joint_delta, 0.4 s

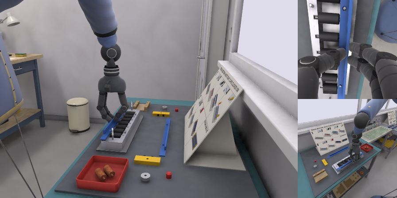R joints 117 22 -116 124 -64 12 21, 594 -29 78, 0 0 -100, -98 22 0, 1, tips 0 -13 176, 15 11 178, -15 10 178. Torso joints 582. Base. Camera 665 -941 442, 8 95 -30, 100 -8 1

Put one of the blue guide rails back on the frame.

R498500499500501497500499t500511495i500492497m500491497 B500500500
